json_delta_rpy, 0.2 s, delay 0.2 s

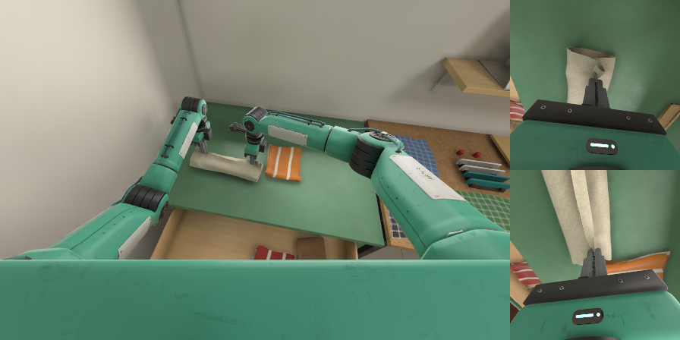R 632 9 844, -8 6 -99, 96 -25 -9, 3. L 692 225 844, -11 3 -99, 96 -24 -11, 3. Base. Head 0 55. Camera 129 1 1503, 57 0 -82, 0 -100 0

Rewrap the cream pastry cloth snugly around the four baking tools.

{"right": {"position": {"x": -0.8, "y": -0.2, "z": -3.1}, "rotation": {"roll": -0.2, "pitch": 0.8, "yaw": 0.0}, "grip": 0.04}, "left": {"position": {"x": 0.2, "y": -0.9, "z": -3.5}, "rotation": {"roll": 0.2, "pitch": 0.9, "yaw": 0.0}, "grip": 0.04}}
